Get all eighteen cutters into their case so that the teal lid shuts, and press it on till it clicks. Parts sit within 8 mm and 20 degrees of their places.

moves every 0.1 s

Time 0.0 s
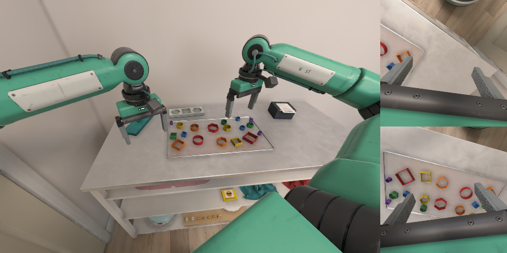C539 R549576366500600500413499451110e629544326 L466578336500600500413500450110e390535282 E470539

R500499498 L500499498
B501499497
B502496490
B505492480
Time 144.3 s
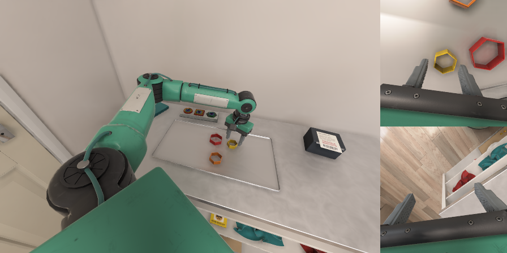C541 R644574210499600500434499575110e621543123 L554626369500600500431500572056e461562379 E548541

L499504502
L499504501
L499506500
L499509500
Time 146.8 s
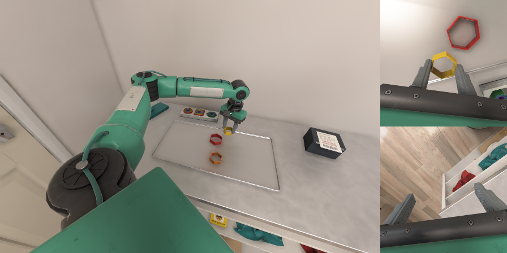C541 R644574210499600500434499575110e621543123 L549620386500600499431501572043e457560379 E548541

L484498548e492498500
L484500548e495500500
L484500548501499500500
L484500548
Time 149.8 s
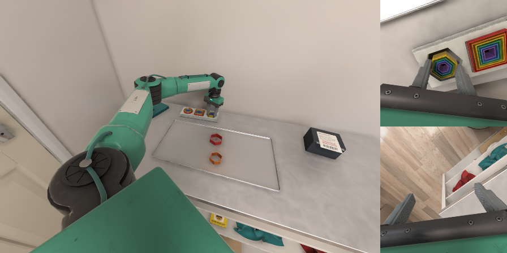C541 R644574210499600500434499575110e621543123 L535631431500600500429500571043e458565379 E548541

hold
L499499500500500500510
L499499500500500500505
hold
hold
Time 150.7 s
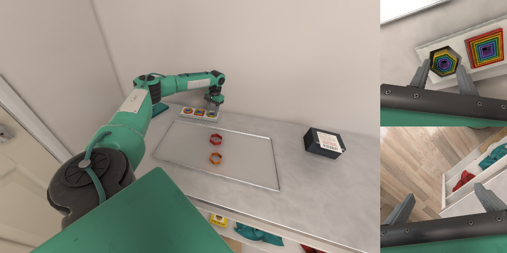C541 R644574210499600500434499575110e621543123 L535626430500600500429500571048e457563379 E548541

L496486464500496500516
L496492453500495500500e477494498
L496497447500494500500e479495498
L496499446499494500500
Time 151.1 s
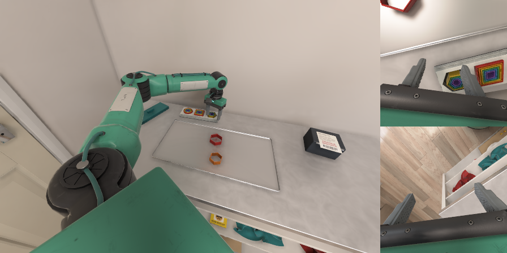C541 R644574210499600500434499575110e621543123 L534623411500600501424500565064e446561378 E548541

L496499446499494500500
L496499446499494500500
L496500445499494500500
L496500446499494500500
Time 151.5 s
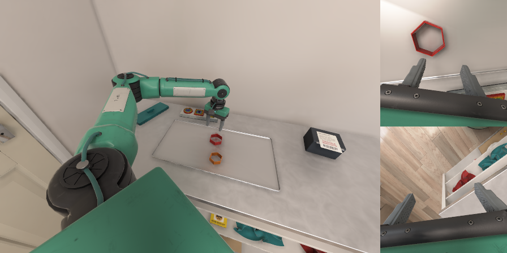C541 R644574210499600500434499575110e621543123 L532623388500600500419500558064e439561377 E548541

L496500446499494500500e497497500
L496500446499494500500e500499499
L496499447500495500500e503500501
L496501450500495500500
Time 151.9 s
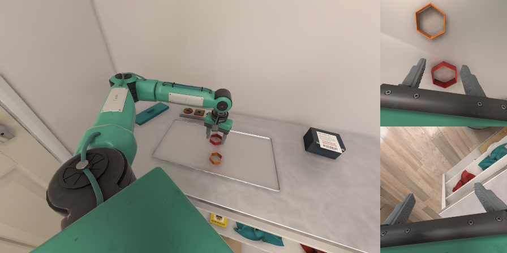C541 R644574210499600500434499575110e621543124 L531623364500600501414500551064e438560377 E548541

L497503458499494500500
L497506466499494500500
L498507477499495500500
L499507488499497500500
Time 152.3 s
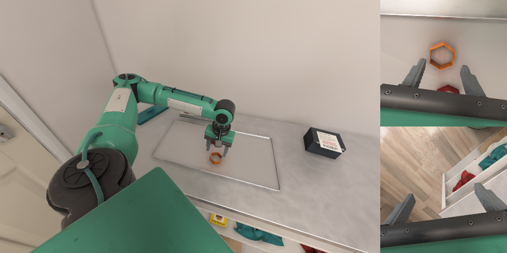C541 R644574210499600500434499575110e621543124 L530625350500600500410500543064e441562377 E548541

L499506496500498500500
hold
hold
hold
hold
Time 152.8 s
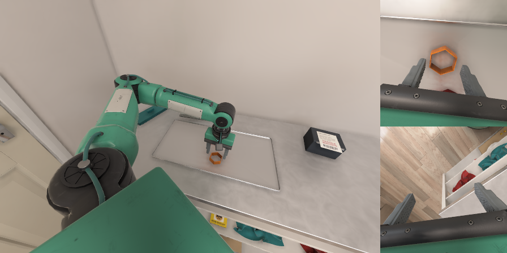C541 R644574210499600500434499575110e621543124 L530627349500600500409500542064e441562377 E548541

hold
hold
L499500501
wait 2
L499499499
hold
L500502499
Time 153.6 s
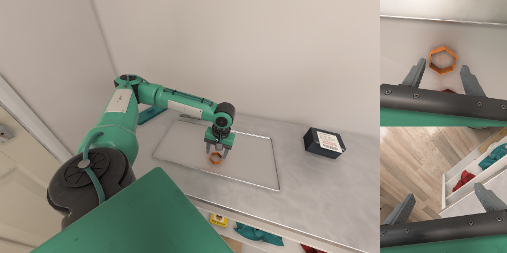C541 R644574210499600500434499575110e621543124 L530627349500600500409500542064e441562377 E548541

L500506498500499500500
L500508499
L499509500
L499507500
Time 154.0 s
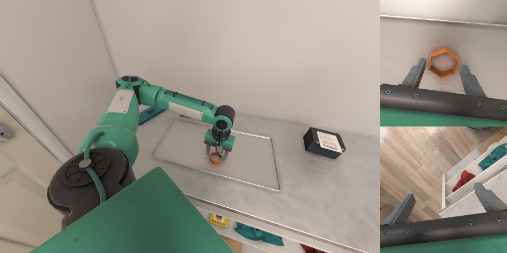C541 R644574210499600500434499575110e621543124 L530630349500600500409500541064e442564377 E548541

L499504499
hold
hold
L499499500500500500484
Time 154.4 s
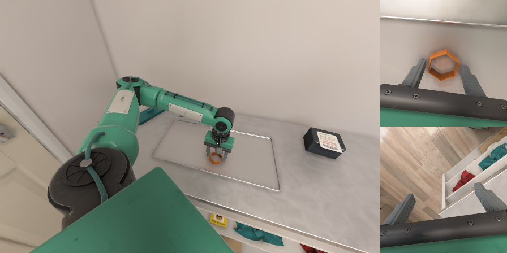C541 R644574210499600500434499575110e621543124 L530631348500600500409500541064e442564377 E548541

hold
hold
hold
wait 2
L500488499
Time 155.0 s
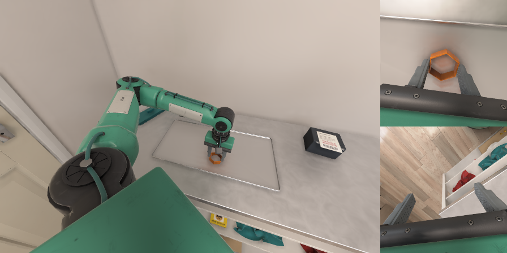C541 R644574210499600500434499575110e621543124 L530631349500600500409500541051e442564377 E548541

L500477501
L500475511500502500500
L500480523500503500500
L501487538500504500500e493492500
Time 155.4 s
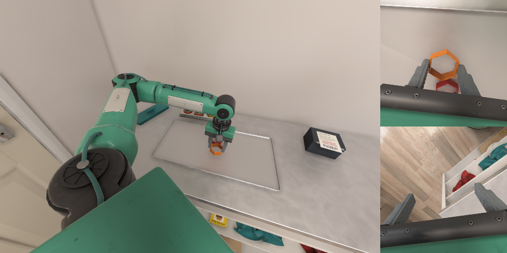C541 R644574210499600500434499575110e621543124 L530621356500600500410500544051e440561377 E548541

L502494549500506500500e495494499
L502497554500506500500
L502499554500506500500
L502500554501506500500
